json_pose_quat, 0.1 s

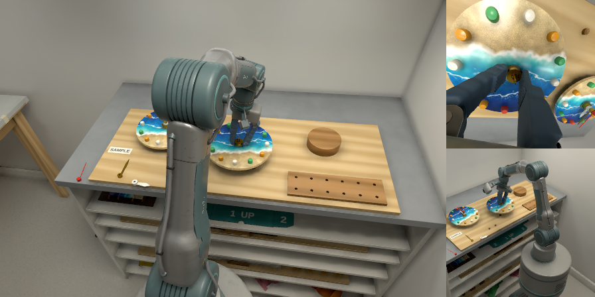R 531 -16 83, -1 17 -99, -1 99 17, 25. Base. Camera -201 -171 789, 68 19 -71, 21 -98 -5
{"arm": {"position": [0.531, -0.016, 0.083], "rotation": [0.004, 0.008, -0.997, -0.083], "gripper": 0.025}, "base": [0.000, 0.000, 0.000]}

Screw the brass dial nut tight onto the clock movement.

{"arm": {"position": [0.535, -0.017, 0.083], "rotation": [-0.011, -0.183, -0.980, -0.078], "gripper": 0.015}}
